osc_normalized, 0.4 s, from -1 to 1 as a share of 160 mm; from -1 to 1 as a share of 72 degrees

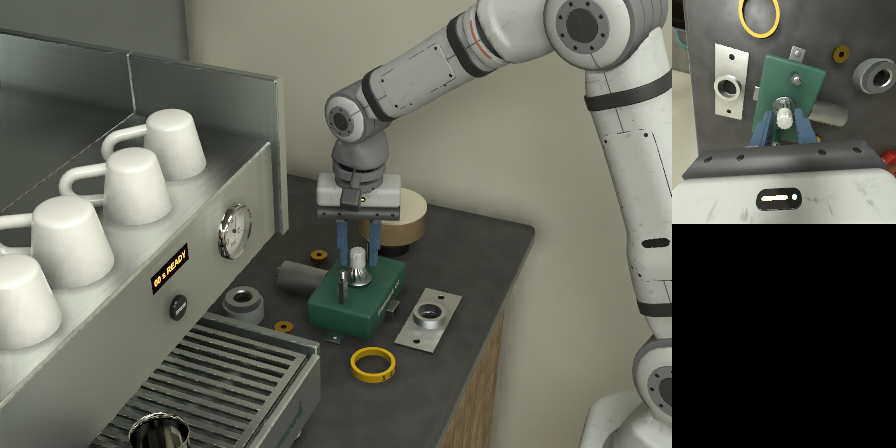R 516 -150 87, 0 0 -100, 95 32 0, 31. Base. Camera 121 906 864, 32 -78 -54, -93 -37 0

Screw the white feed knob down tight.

[0.000, -0.001, 0.002, 0.001, 0.001, 0.464, 0.81, 0.000, 0.000, 0.000]
